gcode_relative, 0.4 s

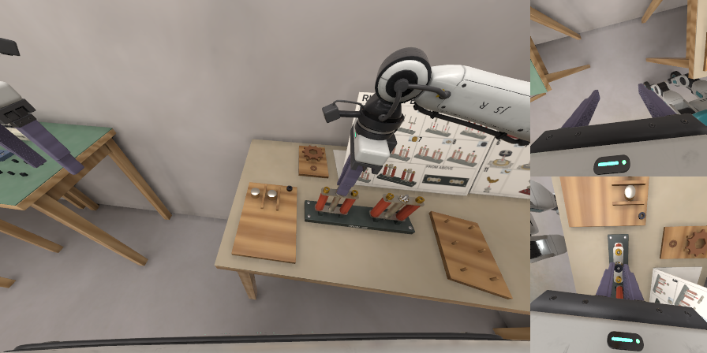R 427 -205 144, 0 0 -100, 95 -31 0, 19. L 434 453 229, 0 0 -100, -22 -98 0, 92. Base. Head -1 48. Camera 148 -1 497, 67 -1 -75, -2 -100 0

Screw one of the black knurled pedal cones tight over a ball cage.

T1 G91 G1 X0.4 Y0.0 Z1.0 A0.0 B0.1 C12.0 S30.0
